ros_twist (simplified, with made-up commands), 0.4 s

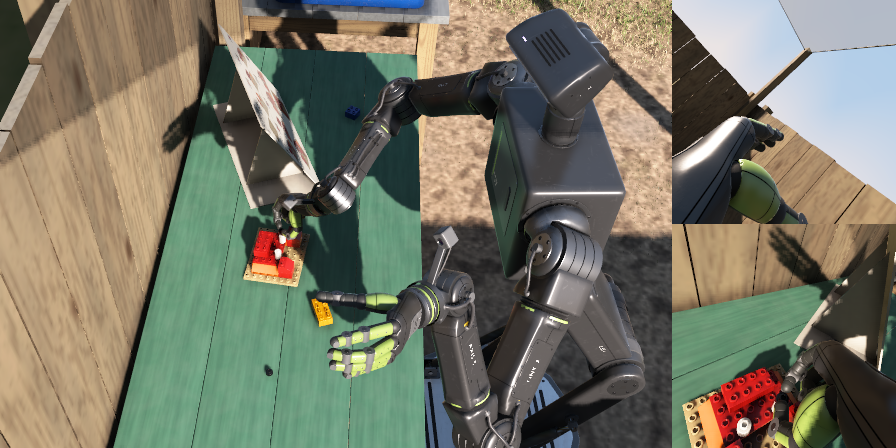R 529 -201 68, 32 17 -93, 48 -88 0, 4, tips 18 33 107, 18 58 108, 6 44 64, -10 41 58, -22 41 53. L 433 445 623, 98 9 16, 14 -92 -35, 96, tips 15 12 123, 21 -106 124, 4 -106 125, -13 -107 122, -28 -104 102. Base. Camera 457 1074 1512, -3 -67 -74, -100 3 2

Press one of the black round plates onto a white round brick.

right_twist: {linear: {x: -0.002, y: -0.004, z: -0.023}, angular: {x: 0.00, y: 0.00, z: 0.00}}
right_gripper: {position: 0.000}
right_thumb: {thumb_x: 0.000, thumb_y: 0.000, thumb_z: 0.000}
right_index: {index_x: 0.000, index_y: 0.000, index_z: 0.000}
right_middle: {middle_x: 0.000, middle_y: 0.000, middle_z: 0.000}
right_ring: {ring_x: 0.000, ring_y: 0.000, ring_z: 0.000}
right_little: {little_x: 0.000, little_y: 0.000, little_z: 0.000}
left_twist: {linear: {x: 0.000, y: 0.000, z: 0.000}, angular: {x: 0.00, y: 0.00, z: 0.00}}
left_gripper: {position: 0.096}
left_thumb: {thumb_x: 0.000, thumb_y: 0.000, thumb_z: 0.000}
left_index: {index_x: 0.000, index_y: 0.000, index_z: 0.000}
left_middle: {middle_x: 0.000, middle_y: 0.000, middle_z: 0.000}
left_ring: {ring_x: 0.000, ring_y: 0.000, ring_z: 0.000}
left_little: {little_x: 0.000, little_y: 0.000, little_z: 0.000}
cmd_vel: {linear: {x: 0.000, y: 0.000}, angular: {z: 0.000}}
